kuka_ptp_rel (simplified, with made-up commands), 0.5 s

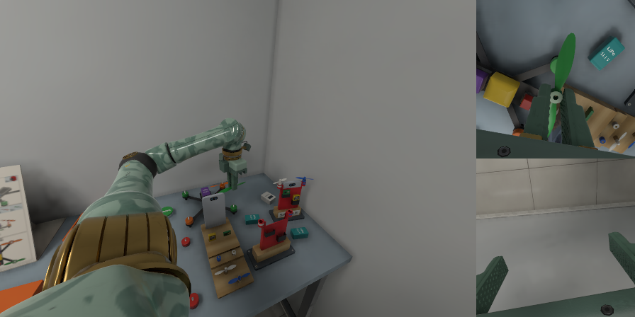R joints 149 81 -133 125 -117 107 -173, 398 -380 137, 0 0 -100, 0 100 0, 110. L joints -7 82 33 107 136 -133 -112, 388 518 142, -1 0 -100, 11 -99 0, 13. Torso joints 236. Base. Head 60 26. Camera 157 79 500, 45 78 -44, 86 -50 0

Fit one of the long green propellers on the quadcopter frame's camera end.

L: PTP_REL {A1 3.91, A2 -6.62, A3 -9.97, A4 1.00, A5 -12.68, A6 6.51, A7 -15.86}
L: GRIP(0.0)
